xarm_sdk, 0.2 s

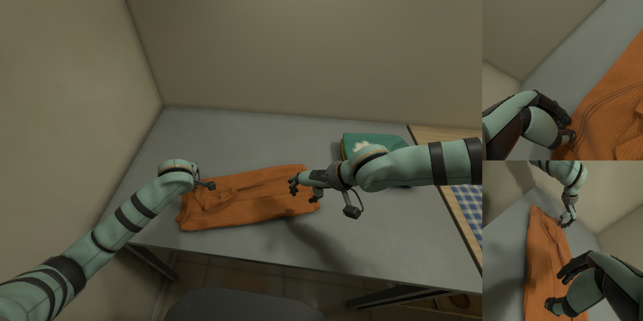R 419 -106 93, 0 0 -100, 42 91 0, 32, tips 13 17 104, 18 62 105, 4 62 105. L 468 214 15, 0 0 -100, -97 -25 0, 9, tips 13 -29 104, 18 -50 105, 3 -50 105. Base. Head 8 46. Camera 120 11 596, 62 10 -78, 14 -99 -1
right.set_servo_cartesian([418.9, -106.5, 92.8, -179.9, 0.0, 155.2])
right.set_gripper_position(341)
right.move_thumb(12.7, 16.9, 104.5)
right.move_index(17.8, 62.0, 105.3)
right.move_middle(3.7, 61.8, 105.1)
left.set_servo_cartesian([467.7, 214.3, 15.5, -179.7, -0.1, -75.3])
left.set_gripper_position(91)
left.move_thumb(12.7, -28.7, 104.3)
left.move_index(18.2, -50.1, 105.1)
left.move_middle(3.4, -49.8, 104.9)
base.move(0.0, 0.0, 0.0)
head.move(8.0, 46.0)

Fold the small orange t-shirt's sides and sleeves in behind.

right.set_servo_cartesian([419.0, -106.5, 92.8, -179.9, 0.0, 155.2])
right.set_gripper_position(342)
right.move_thumb(12.8, 16.7, 104.5)
right.move_index(17.8, 62.2, 105.4)
right.move_middle(3.8, 61.9, 105.1)
left.set_servo_cartesian([469.5, 214.3, 14.0, -179.8, 0.0, -75.3])
left.set_gripper_position(101)
left.move_thumb(12.0, -28.6, 104.4)
left.move_index(18.3, -50.7, 105.3)
left.move_middle(3.4, -49.8, 105.6)
base.move(0.0, -0.1, 0.0)
head.move(7.9, 46.0)
